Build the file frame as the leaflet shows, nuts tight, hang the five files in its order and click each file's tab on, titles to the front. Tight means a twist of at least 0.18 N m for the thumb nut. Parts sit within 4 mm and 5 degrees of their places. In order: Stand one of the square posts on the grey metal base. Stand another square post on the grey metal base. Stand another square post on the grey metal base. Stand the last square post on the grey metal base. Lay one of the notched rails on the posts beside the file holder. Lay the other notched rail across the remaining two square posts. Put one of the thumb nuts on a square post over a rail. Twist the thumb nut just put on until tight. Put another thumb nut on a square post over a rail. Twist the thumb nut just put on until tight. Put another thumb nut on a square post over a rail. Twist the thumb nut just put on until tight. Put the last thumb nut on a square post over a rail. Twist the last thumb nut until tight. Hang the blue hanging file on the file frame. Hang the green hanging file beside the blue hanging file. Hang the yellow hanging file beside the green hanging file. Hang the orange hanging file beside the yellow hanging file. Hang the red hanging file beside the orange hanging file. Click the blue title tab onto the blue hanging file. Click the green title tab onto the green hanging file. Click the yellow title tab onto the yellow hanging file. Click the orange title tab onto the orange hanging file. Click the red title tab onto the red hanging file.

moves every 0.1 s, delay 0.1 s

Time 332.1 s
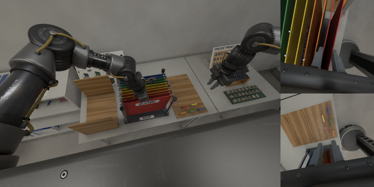C559 R602630343500600500520500402024e642543303 L510650334534594506519500402034e435551323 E488559

hold
hold
hold
hold
R504512499 L499493499
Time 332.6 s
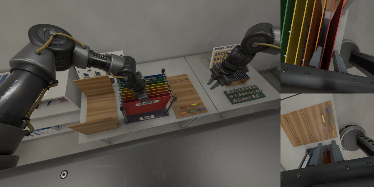C559 R602630343500600500520500402024e642543303 L510650334534594506519500402031e435551323 E488559

R510526499 L499486499
R516540497 L500477500
R519547497 L500470500
R520551497500499500500 L495459500
R520551497 L487453498
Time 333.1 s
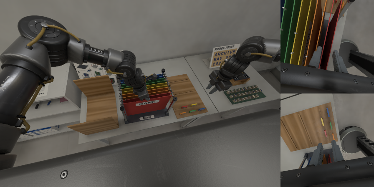C559 R609649342500600500520500402024e643550302 L509637334534594507519500402031e432541322 E488559

R520551497 L470462496
R519550497e495516506 L453478494
R519550497501499500500 L443490493
R518550498 L440495493e447490487
R519551498e491528507 L441497492e446491483
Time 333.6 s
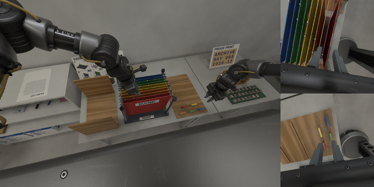C559 R618673341500600499521499402024e640560306 L491626331534594507519500402031e410531318 E488559

R519551497 L442496492
R516547497 L444496492
R512543498 L442496492
R506536500 L441496492
R502528500 L441496492e453494467
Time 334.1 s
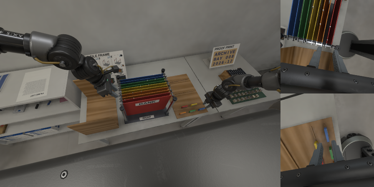C559 R626699340500600500521500402024e633574310 L458623327534594507519500402031e383528306 E488559

R499516500 L442496492e455494464
R500506499 L445496493e460496464
L453497493e468499468
L463497495e475498473
R500500500500499500500 L479499497
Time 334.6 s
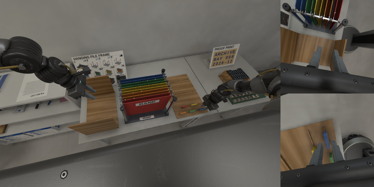C559 R627703340500600500521500402024e631578311 L433622324534594507519500402031e364526289 E488559

hold
L499500501
hold
hold
R501507501
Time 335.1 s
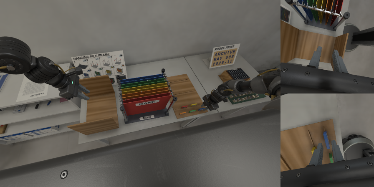C559 R627703340500600500522500402024e631578311 L430622324534594506519500402031e363526287 E488559

R502514502500501500500
R501516501
R501511501
R500507500
hold
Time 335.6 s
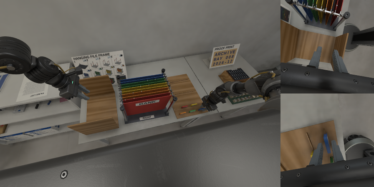C559 R627708341500600500521500402024e628583312 L431622324534594506519500402031e363526287 E488559

hold
hold
R500500500500500500476
hold
hold
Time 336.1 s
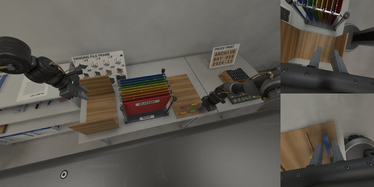C559 R627709341500600500521500402024e628583312 L431622324534594506519500402031e363526287 E488559

hold
hold
hold
hold
hold
R500491500
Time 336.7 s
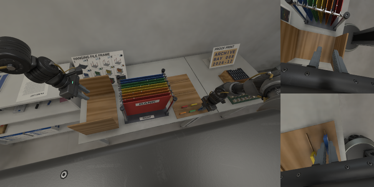C559 R627709341500600500521500402008e627583312 L431622324534594506519500402031e363526287 E488559

R500482500
R501470500
R498462500
R493454502e518465493
R485451505e514466496
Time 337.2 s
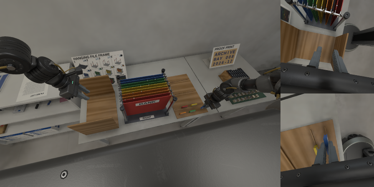C559 R626694341500600501521501402008e635571309 L431622324534594506519500402031e363526287 E488559

R475453509
R467458511
R463460513
R462461514499501500500
R462461514
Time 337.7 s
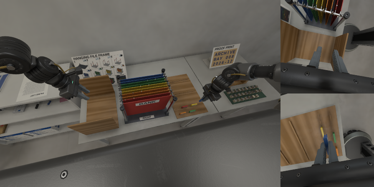C559 R611671346500600500521500402008e637559310 L431622324534594506519500402031e363526287 E488559

R462461513
R462461513
R461461513500501500500
R462462513e483483521
R462462513
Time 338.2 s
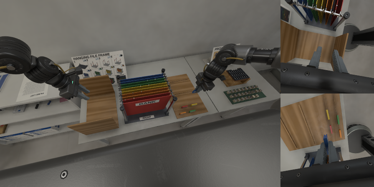C559 R590650354500600501520501402008e632553318 L431622324534594506519500402031e363526287 E488559

R460463514
R459465515
R456470517e468482527
R454476519e460477530
R452483522500501500500
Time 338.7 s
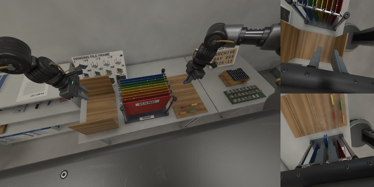C559 R571635361500600500519500402008e617543331 L431621324534594506519500402031e363526287 E488559

R450488523
R450496523
R450499524
R450502525
R451502524
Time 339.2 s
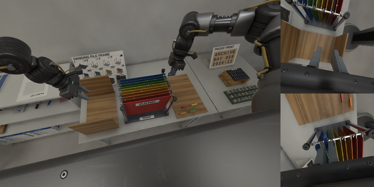C559 R546633373500600500519500402008e593542343 L431622324534594506519500402031e363526287 E488559

R454503522e449501514
R460505519
R475510512
R490515505
R500513501
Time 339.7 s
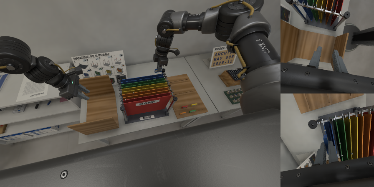C559 R530637381500600500519500402008e576544348 L431622324534594506519500402031e364526287 E488559

R502507500
R501503500
hold
hold
hold
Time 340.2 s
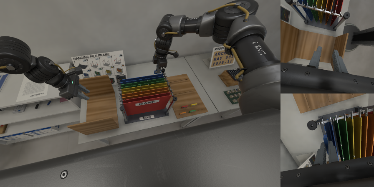C559 R529639381500600500519500402008e575545348 L431622324534594506519500402031e363526287 E488559

hold
R502500499
R502501499
R502503499
R500504500
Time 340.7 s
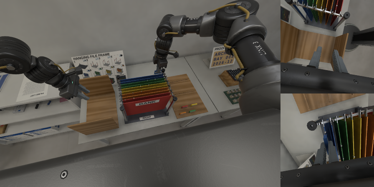C559 R530640381500600500519500402008e575546348 L431622324534594506519500402031e363526287 E488559

R500505500
R500505500
R500505500
R500505500
R500505499
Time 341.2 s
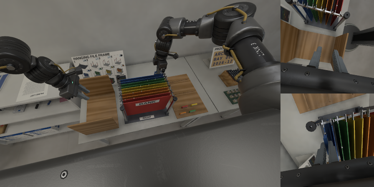C559 R530642381500600500519500402008e575547348 L431622324534594506519500402031e363526287 E488559

R500505499
R500505500
R500505500
R500505500
R500500500
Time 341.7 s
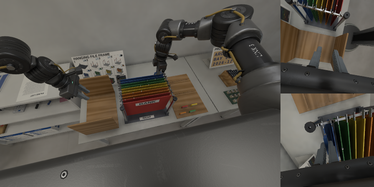C559 R530644382500600501519501402008e574549349 L431622324534594507519500402031e363526288 E488559

hold
hold
hold
hold
hold
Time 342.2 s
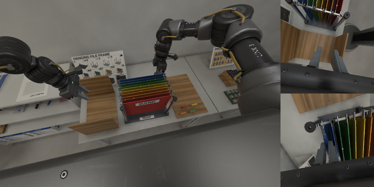C559 R530644381500600500519500402008e575549348 L431622324534594506519500402031e363526287 E488559

R500500500500500500514
R500500500500500500512
hold
hold
hold
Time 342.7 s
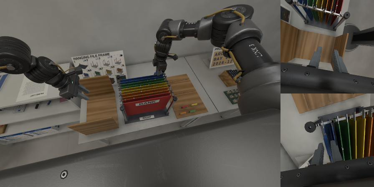C559 R530644381500600500519500402020e575549348 L431622324534594506519500402031e363526287 E488559

hold
hold
R501487499
R504474498500500500504
R518469492500499500500
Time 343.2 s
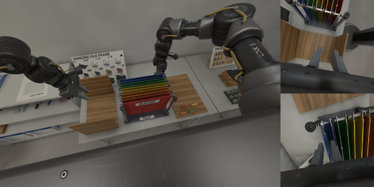C559 R530639381500600500519501402020e576546348 L431622324534594506519500402031e363526287 E488559

R533475483e536473491
R546486477e545478487
R550494474499499500500
R552499474
R551501475
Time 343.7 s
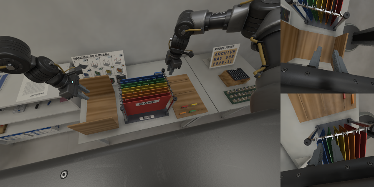C559 R551632370500600500520500402024e598538341 L431621324534594506519500402031e363526287 E488559

R549506474500499500500
R547511474
R545520474
R541528476499499499500
R536536478
